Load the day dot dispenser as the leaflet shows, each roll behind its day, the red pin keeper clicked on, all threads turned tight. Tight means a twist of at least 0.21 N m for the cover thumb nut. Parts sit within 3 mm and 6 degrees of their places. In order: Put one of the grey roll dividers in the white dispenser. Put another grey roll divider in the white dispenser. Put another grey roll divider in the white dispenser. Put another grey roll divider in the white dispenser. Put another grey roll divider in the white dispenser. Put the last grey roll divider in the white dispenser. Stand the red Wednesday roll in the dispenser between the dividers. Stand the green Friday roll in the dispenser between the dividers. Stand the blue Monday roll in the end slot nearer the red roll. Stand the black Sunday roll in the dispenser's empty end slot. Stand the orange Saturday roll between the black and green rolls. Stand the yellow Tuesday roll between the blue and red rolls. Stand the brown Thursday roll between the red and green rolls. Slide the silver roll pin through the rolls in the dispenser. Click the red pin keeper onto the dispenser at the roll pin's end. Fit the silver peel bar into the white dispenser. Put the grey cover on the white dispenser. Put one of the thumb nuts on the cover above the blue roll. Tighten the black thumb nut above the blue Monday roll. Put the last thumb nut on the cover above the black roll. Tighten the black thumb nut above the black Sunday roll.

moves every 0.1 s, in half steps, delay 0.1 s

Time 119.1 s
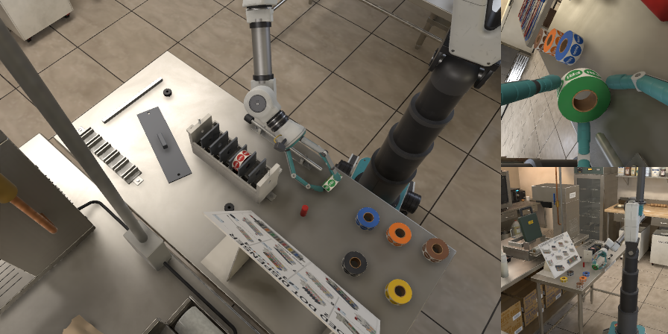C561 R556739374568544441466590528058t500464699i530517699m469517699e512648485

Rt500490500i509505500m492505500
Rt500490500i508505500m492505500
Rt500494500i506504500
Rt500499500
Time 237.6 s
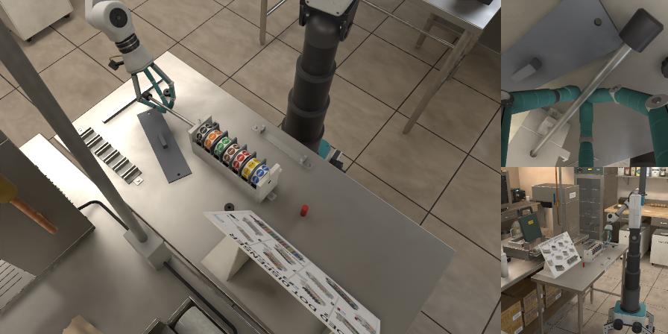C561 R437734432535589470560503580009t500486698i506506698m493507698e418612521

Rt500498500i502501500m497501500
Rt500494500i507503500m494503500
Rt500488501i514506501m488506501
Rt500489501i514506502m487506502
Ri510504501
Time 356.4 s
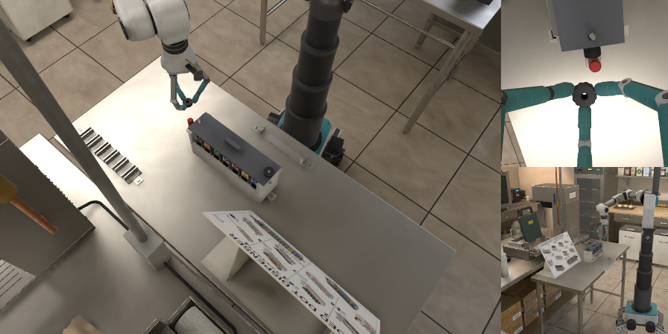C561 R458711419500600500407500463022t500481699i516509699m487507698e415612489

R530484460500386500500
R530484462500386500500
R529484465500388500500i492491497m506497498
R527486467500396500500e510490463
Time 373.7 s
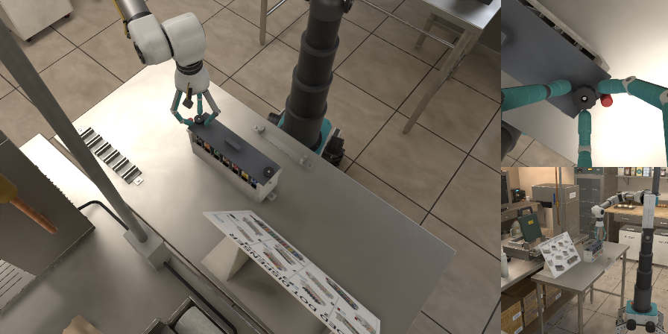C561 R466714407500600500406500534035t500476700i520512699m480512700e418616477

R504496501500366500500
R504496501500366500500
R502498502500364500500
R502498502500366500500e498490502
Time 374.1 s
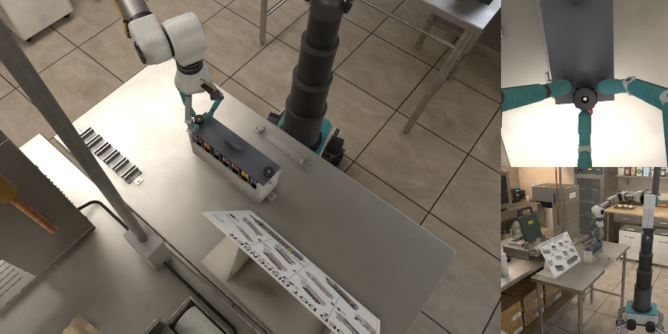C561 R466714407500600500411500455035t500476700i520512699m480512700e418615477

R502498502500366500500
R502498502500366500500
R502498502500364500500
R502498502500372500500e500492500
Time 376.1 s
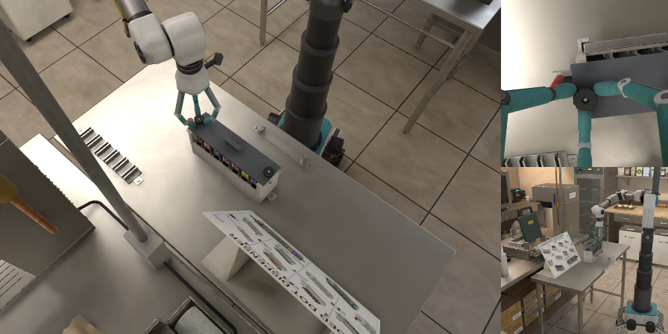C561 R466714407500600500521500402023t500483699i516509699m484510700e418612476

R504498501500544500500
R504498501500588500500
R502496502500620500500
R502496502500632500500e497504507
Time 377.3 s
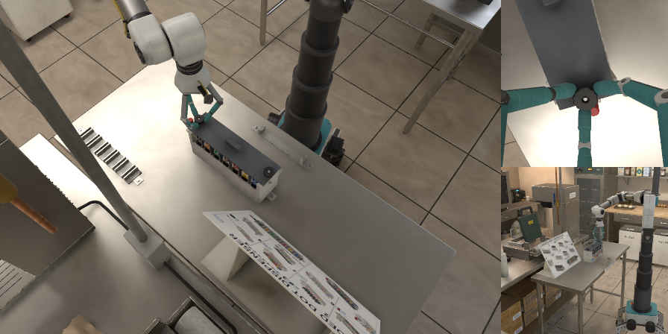C561 R466714407500600500401500516023t500483699i516508699m485509699e418616477

R502496502500634500500t500507498i488497497m509493497
R503496503498634500500t500506498i489498497m508494497e498504509
R503496503500634500500t500507498m509494497
R502496502500636500500t500509497i488497496m510493496
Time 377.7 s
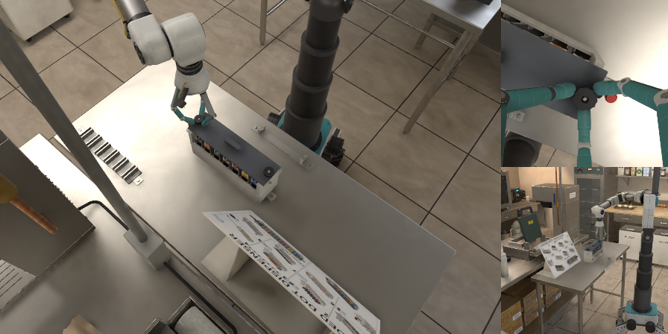C561 R466714407500600500444500583023t500482699i516508699m484509699e418618478

R502496502500636500500t500510497i486497496m512493496
R503496503500634502500m512492496
R503496503500634502500i486496495
R503496503500634500500t500509498i488497496m512493496e500510508
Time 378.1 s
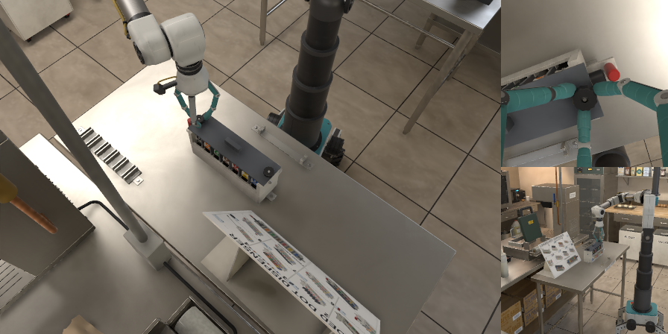C561 R466714407500600500522500598023t500483699i515508699m484508699e418620478

R505496503500636500500t500510497i488496496m514492495
R505496503500636500500
R505496503500634500500e499506506
R505496503500634500500m514493495
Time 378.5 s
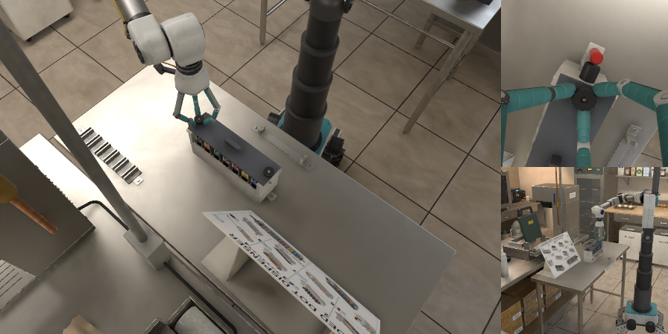C561 R466714407500600500586500551023t500483699i515508699m484508699e418622479

R504496501500634500500
R504496501500634500500
R504496501500634500500
R504496501500628500500t500508497i489496496m512492495e499506506
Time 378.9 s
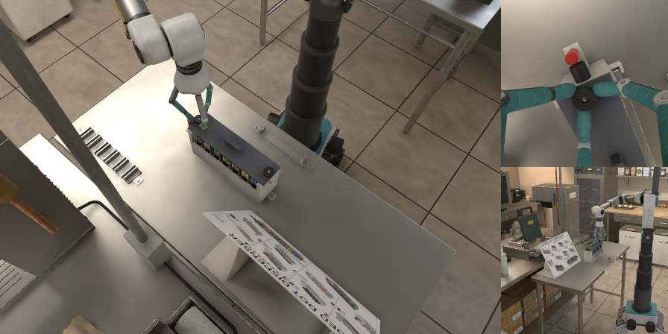C561 R466714407500600500596500472023t500483699i515509699m484509699e419624480

R504496501500590500500t500506498i492497497m509494496
R504496501500546502500
Rm510494497
hold
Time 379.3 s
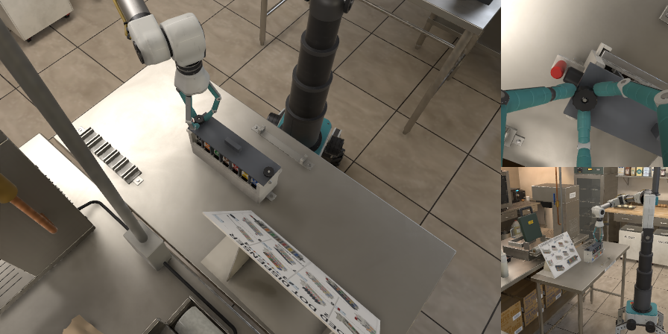C561 R466714407500600500571500430023t500483699i515509699m483509699e419624480

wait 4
R504494501
hold
hold
Rt500503500i496499499m505497499
Rt500501500i500501500m500501500
R504496501t500499500i501501500m499500500
Rt500499500i501501500m499501500
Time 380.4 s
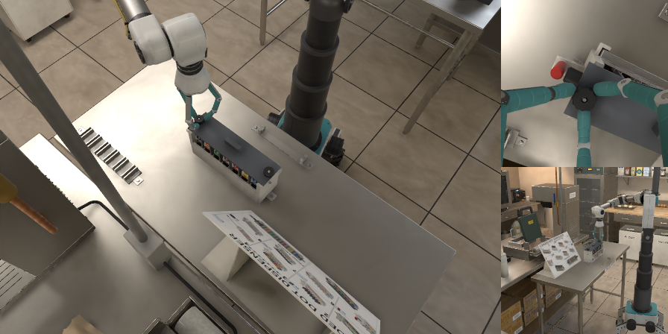C561 R466714407500600500571500430026t500481699i516510699m482510700e419624479

Rt500498500i502501500m498501500
R502498502t500498500i503501500
hold
Rt500498500i502501500m499501500
Rt500498500
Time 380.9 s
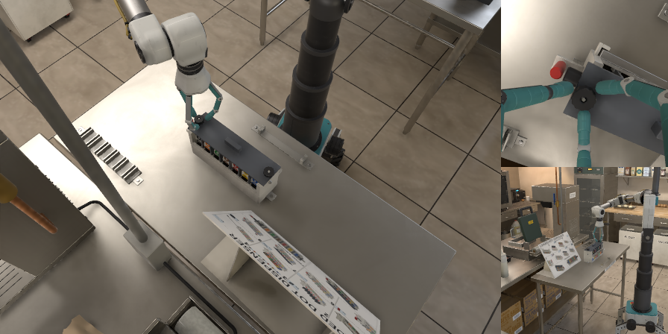C561 R466714407500600500571500430032t500478699i520511699m480511700e419624479

Rt500498500i501501500
R502498502500476500500
R502498502500434500500
R502498502500394500500
R502498502500374500500
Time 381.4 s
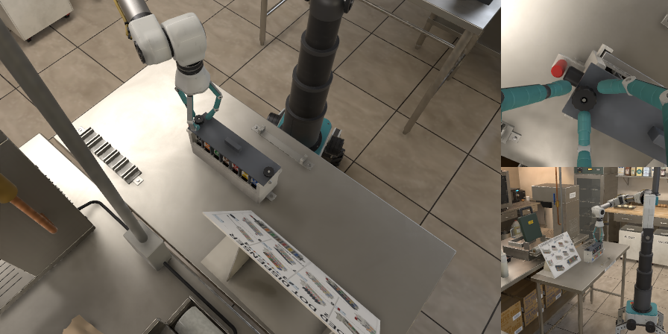C561 R466714407500600500585500448034t500477699i520512699m480511700e419624480

R504498501500366500500
R504498501500366500500e496484501
R504496501500366500500
R502496502500366500500
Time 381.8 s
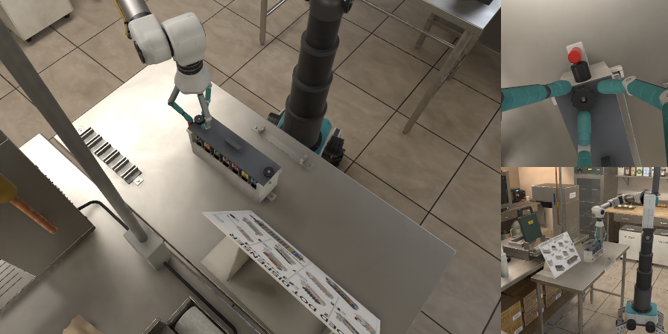C561 R466714407500600500597500525034t500477699i520512699m480511700e418621479

R502496502500364500500
R502498502500364500500
R502498502500366500500
R502498502500366500500e498488500
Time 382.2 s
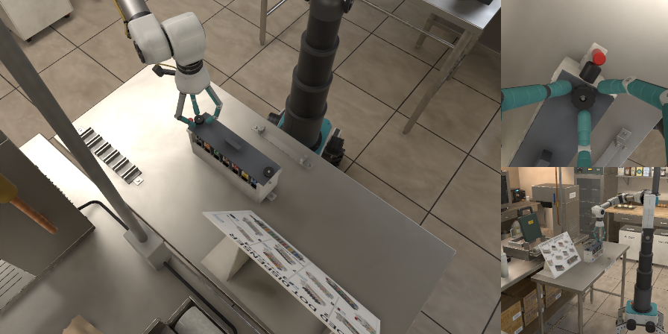C561 R466714407500600500548500588034t500477699i520512699m480511700e418620479

R502498502500366500500
R504498501500364500500
R504498501500364500500
R502498502500366500500e498488500
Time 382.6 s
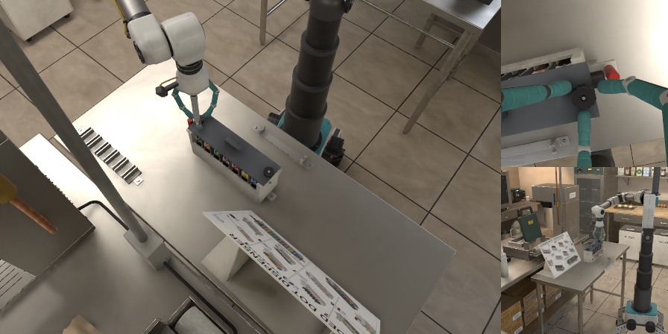C561 R466714407500600500469500595034t500477699i520512699m480511700e418618478

R502498502500366500500
R502496500500366500500
R504498499500364500500
R502496500500364500500e498488500
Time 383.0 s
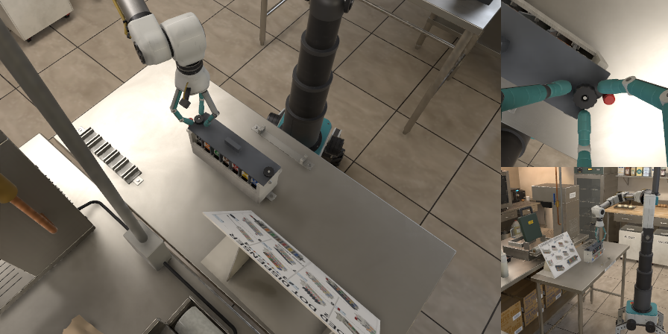C561 R466714407500600500410500543034t500477699i520512699m480511700e418617477

R502498502500366500500
R502498502500366500500
R504498501500366500500
R504498501500364500500
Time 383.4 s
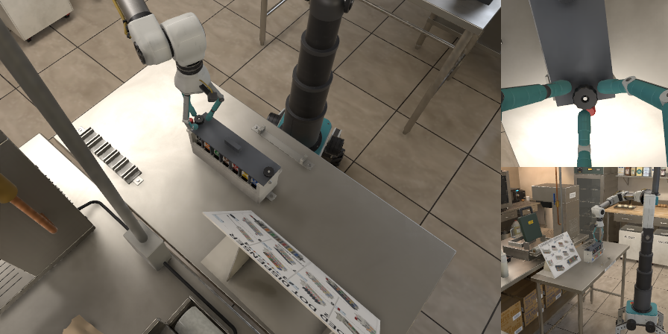C561 R466714407500600500407500463034t500477699i520512699m480511700e418615476

R504498501500364500500e498488500
R502498502500366500500
R502496502500366500500
R502496502500366500500
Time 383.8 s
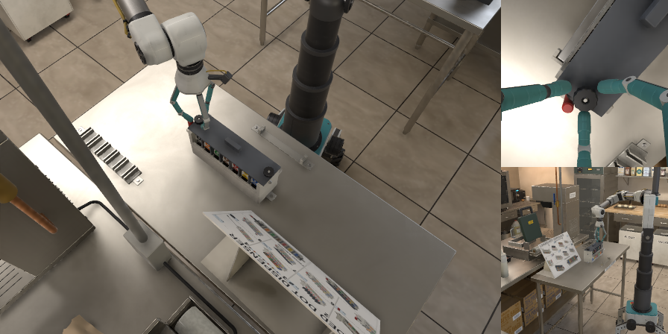C561 R466714407500600500463500407034t500477699i520512699m480511700e418613476

R502498502500390500500
R502498502500432500500
hold
hold
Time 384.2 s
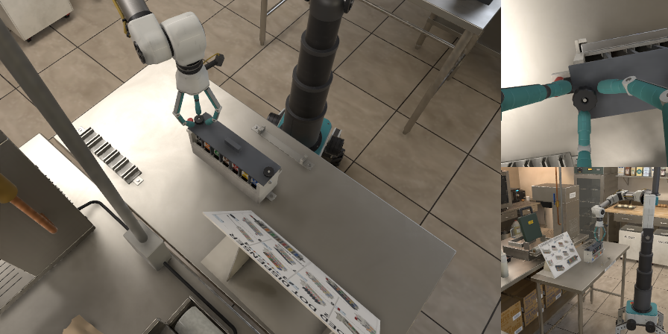C561 R466714407500600500521500402034t500477699i520512699m480511700e418613476

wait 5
R502500502
hold
hold
hold
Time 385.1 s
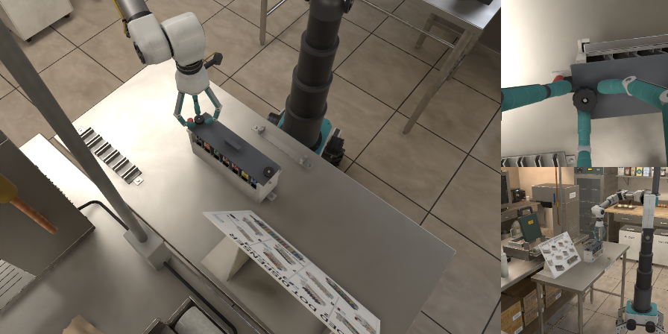C561 R466714407500600500523500403034t500477699i520512699m480511700e418613476

Rt500502500i498499500m504498499
Rt500504500i496498500m506497499
Rt500504500
Rt500504500i496498500m500501500
Rt500504500i496498500m499500500
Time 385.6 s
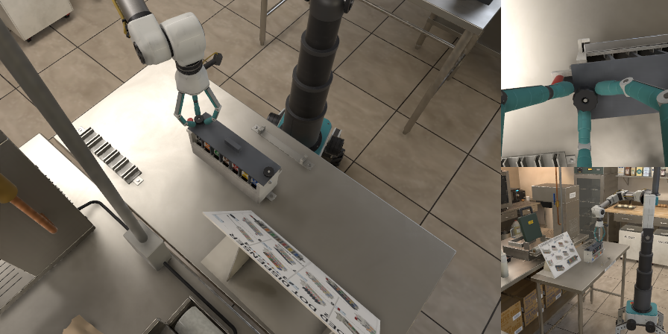C561 R466714407500600500523500403026t500482699i517510699m482510700e418613476

Rt500503499i496497498m506497498
Rt500506498i491494497m511493497
Rt500504498i493495497m510495497
Rt500505498i491495497m509495497
hold
R502496502500508502500
R502496502500546502500i492495497e498496502
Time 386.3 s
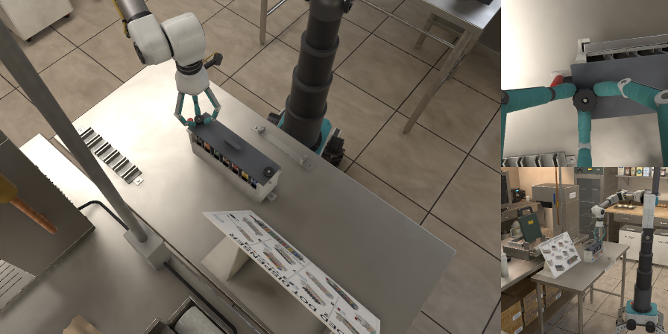C561 R466714407500600500522500402023t500483698i516509699m484510699e418613476

R504496501500588500500
R502496502500620500500
R502496502500632500500
R502496502500634500500i490497497m508493497
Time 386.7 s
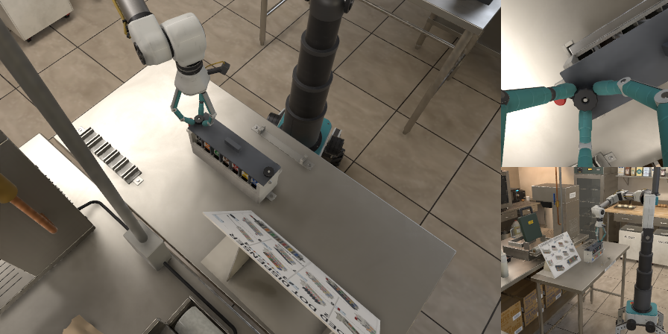C561 R466714407500600500461500408023t500483698i517508699m485510699e418614476

R502496502500636500500e499508506
R502496502498636500500m507493497
R502496502498636500500i489498497
R502496502500634500500t500507498i488497496m508493497
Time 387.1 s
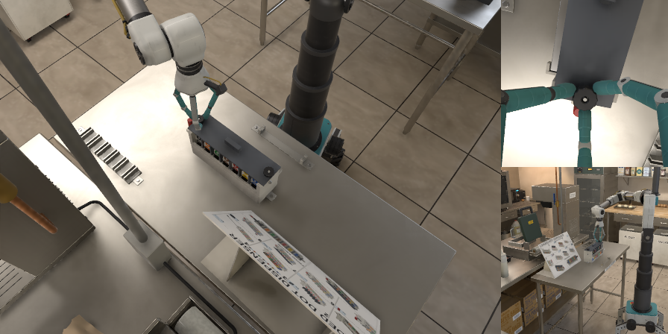C561 R466714407500600500406500466023t500482699i516508699m484509699e418615477

R502496502500634500500t500506498i490498497m507494497e499508506
R502496502500636500500t500507498i488497496m508493497
R503496503500636502500t500508498i487497496m510493496
R503496503500636500500t500507498i489498497m509494497e499506506
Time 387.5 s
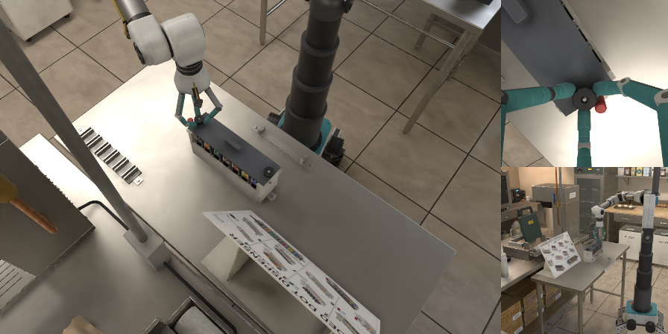C561 R466714407500600500411500545023t500482699i516508699m484509699e418617477

R503496503500634500500m508494497
R503496503500634500500t500508498i488497497m509493497
R503496503500636502500t500509497i487496496m511492496
R503496503500636502500i486496496
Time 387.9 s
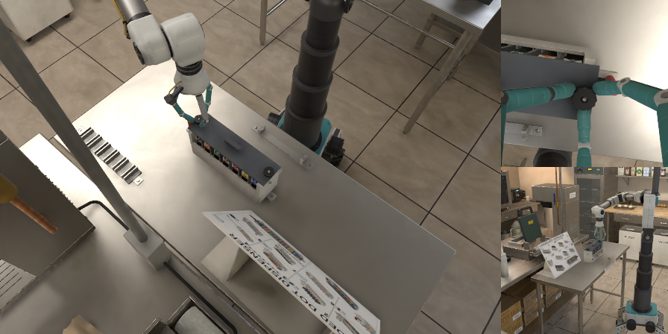C561 R466714407500600500472500596023t500482699i515507699m484508699e418618478

R505496503500636500500t500510497m512493496e499508506
R505496503500636500500i487497496
R504496501500636500500
R502496502500634500500
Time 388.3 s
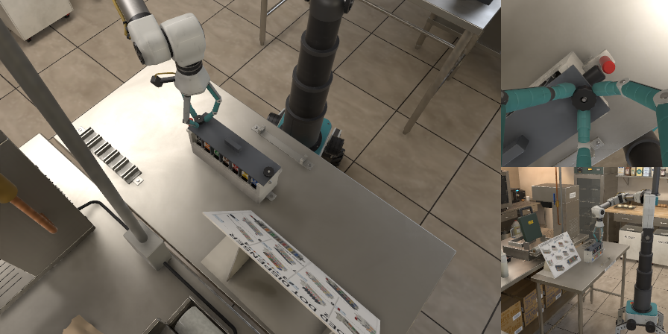C561 R466714407500600500551500586023t500482699i515508699m484508699e418620479

R504496501500634500500
R503496503500634502500e499506506
R505496503500636502500t500506499i492498498m508494497
R504496501500636502500i492497497m509494496
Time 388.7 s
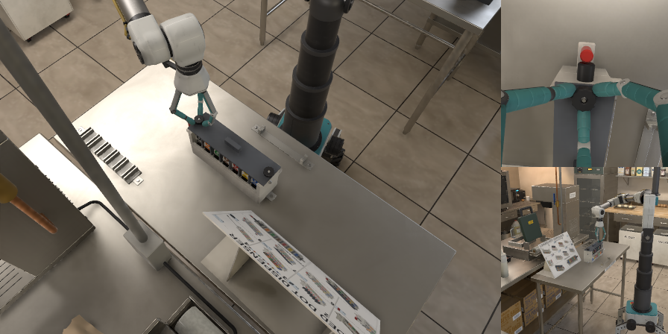C561 R466714407500600500598500522023t500482699i514509699m483509699e419622479

R504496501498636500500t500507498i491495497m511493496
R502496502498636500500t500506498i492496497m510494497
R502496502500628500500i493497497m509494497e500510508
R502496502500590500500
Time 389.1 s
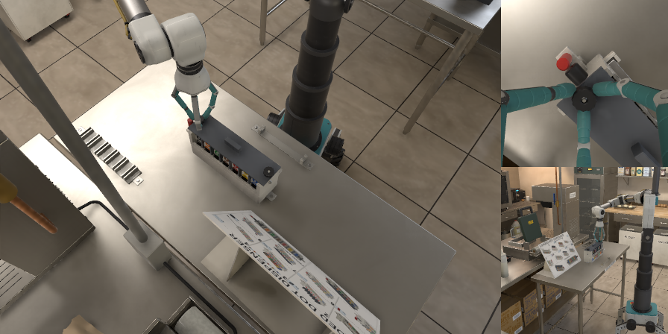C561 R466714407500600500583500444023t500483699i515508699m483509699e419625480

R502496502500546500500
hold
hold
hold
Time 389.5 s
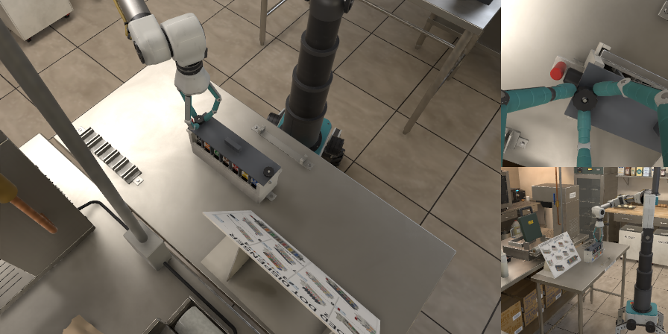C561 R466714407500600500570500429024t500483699i516509699m483509699e419625480

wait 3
R502494502
hold
hold
Rt500502500i496498499m505497499
Rt500499500i499500500m500499500
R505496503i501500500m499500500
Rt500499500i501501500m498501500
R502498502t500498500i502501500
Rt500497500i503502500m498501500
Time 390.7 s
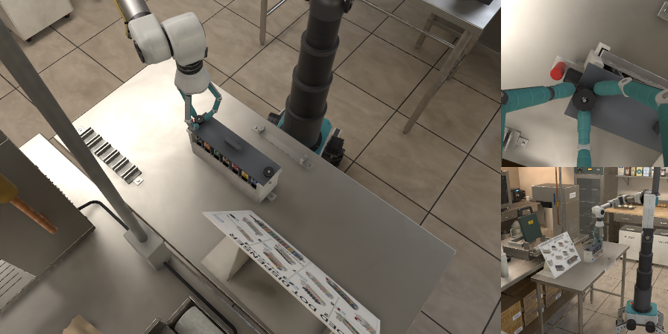C561 R466714407500600500570500429028t500481699i517510699m481511700e419625480

hold
Rt500498500
Rt500498500i501501500
hold
R504498501500476500500
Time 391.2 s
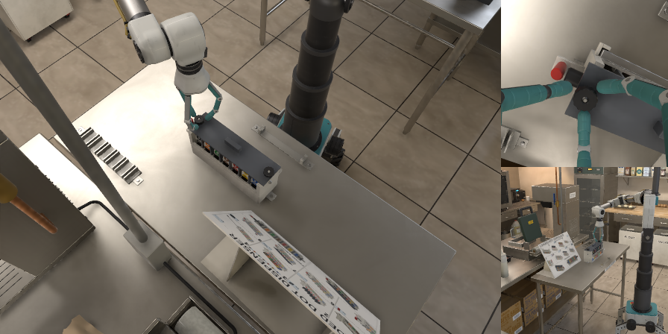C561 R466714407500600500570500429034t500477699i520511699m480511700e419625480

R504498501500432500500
R504498501500394500500e496486501
R502498502500374500500
R502496502500368500500
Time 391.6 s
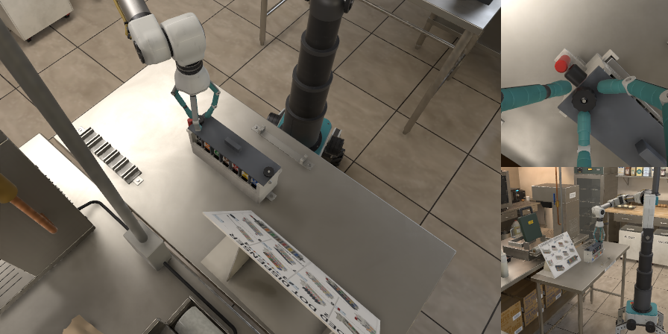C561 R466714407500600500596500473034t500477699i520512699m480511700e419623480

R502496502500366500500
R502498502500366500500
R502498502500366502500e498486498
R502498500500366502500
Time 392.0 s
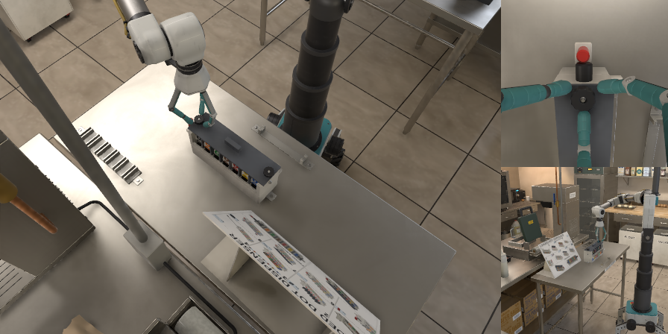C561 R466714407500600500586500551034t500477699i520512699m480511700e418622479

R504496499500364500500
R504498501500364500500
R504496501500366500500
R502498502500366500500e498488500
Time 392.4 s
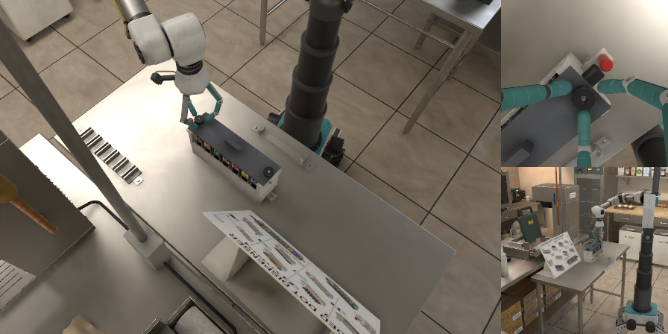C561 R466714407500600500521500598034t500477699i520512699m480511700e418620478

R502498502500366500500
R502498502500366500500
R502498502500366500500
R504498501500366500500e498488500
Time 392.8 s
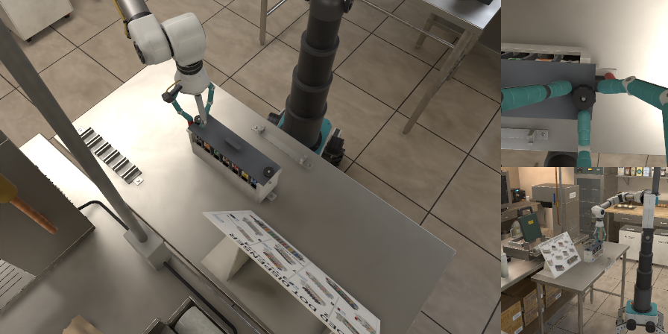C561 R466714407500600500444500583034t500477699i520512699m480511700e418618478

R504498501500366500500
R504496501500366500500
R502496502500366500500
R502498502500364500500
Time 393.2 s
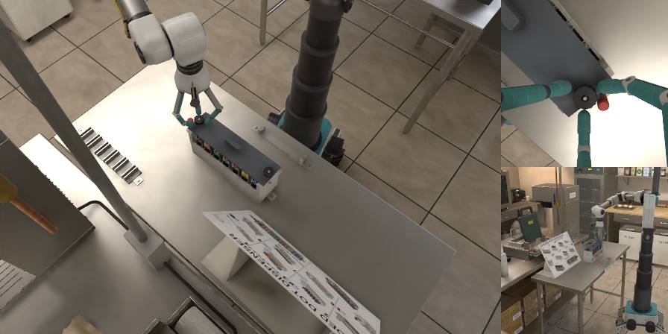C561 R466714407500600500401500516034t500477699i520512699m480511700e418616477

R502498502500364500500e498488500
R502498502500366500500
R504496499500366500500
R502498502500366502500
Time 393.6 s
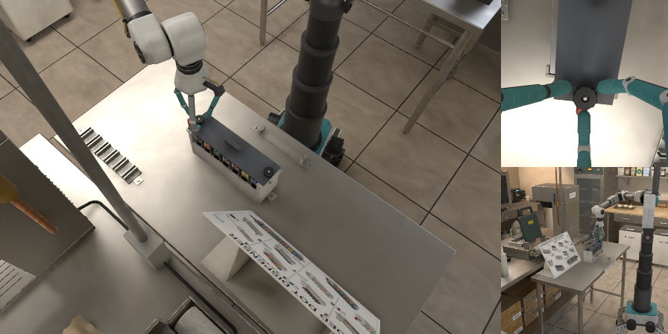C561 R466714407500600500421500439034t500477699i520512699m480511700e418614477

R502498502500366502500
R502498502500366500500e500486498
R504498501502366500500
R502496500500390500500
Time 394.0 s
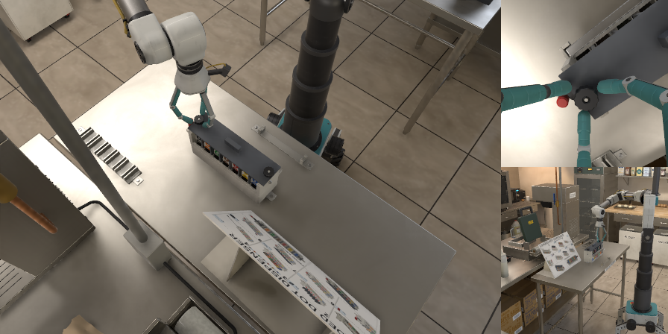C561 R466714407500600500490500400034t500477699i520512699m480511700e418612476

R502498502500432500500
R502498502
hold
hold
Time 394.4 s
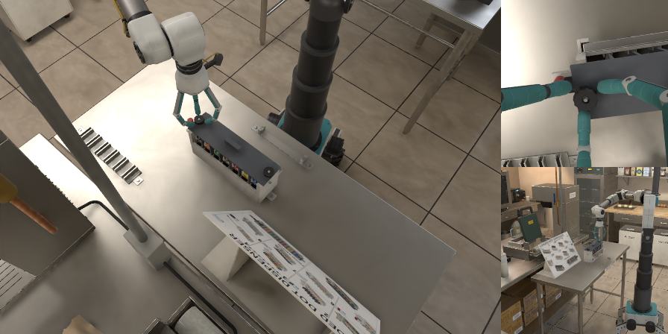C561 R466714407500600500520500402034t500477699i520512699m480511700e418612476

hold
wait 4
Rt500504500i496498500m506497499
Rt500510500i491495500m511494499
Rt500510501i490495501
